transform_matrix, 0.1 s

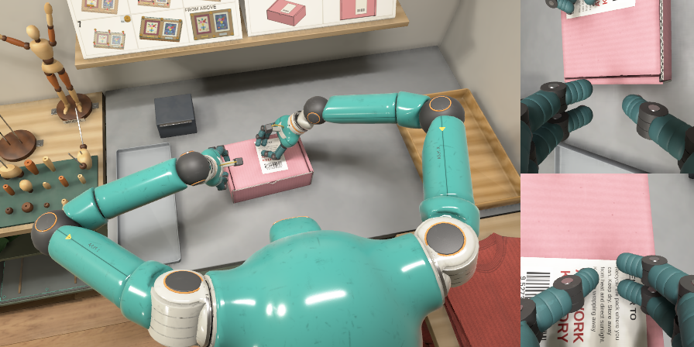R 526 -11 877, 18 55 -82, 96 7 26, 13, tips 0 -15 145, 12 15 147, -12 15 147. L 431 119 957, 48 -30 -83, -86 2 -51, 22, tips 0 20 145, 12 -19 146, -12 -19 146. Base. Camera -192 150 1944, 51 -11 -85, -20 -98 1
right matrix: -0.197 0.964 0.180 0.526 0.833 0.067 0.549 -0.011 0.517 0.258 -0.816 0.877; gripper: 0.013; thumb: 0.000 -0.015 0.145; index: 0.012 0.015 0.147; middle: -0.012 0.015 0.147
left matrix: -0.169 -0.862 0.477 0.431 -0.954 0.021 -0.300 0.119 0.249 -0.506 -0.826 0.957; gripper: 0.022; thumb: 0.000 0.020 0.145; index: 0.012 -0.019 0.146; middle: -0.012 -0.019 0.146
base: 0.000 0.000 0.000

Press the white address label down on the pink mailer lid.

right matrix: -0.194 0.964 0.182 0.527 0.836 0.065 0.544 -0.012 0.513 0.257 -0.819 0.863; gripper: 0.015; thumb: 0.000 -0.016 0.146; index: 0.012 0.016 0.147
left matrix: -0.169 -0.864 0.475 0.431 -0.954 0.021 -0.301 0.119 0.250 -0.503 -0.827 0.955
